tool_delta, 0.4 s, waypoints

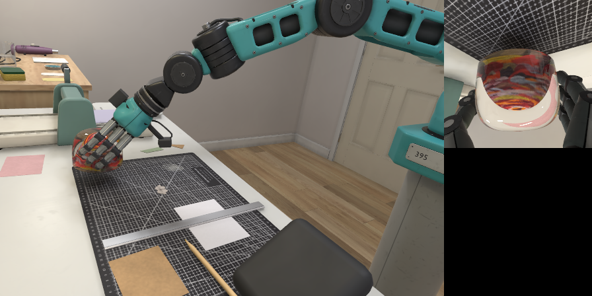R -218 248 555, -68 73 -8, 12 0 -99, 87, tips 0 -52 122, 19 49 123, 0 50 124, -19 46 123. Camera 325, 4 37 93, 99 -12 0

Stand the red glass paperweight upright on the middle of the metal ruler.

R588595402489500489485t500538497i500478500m500481501r500479499
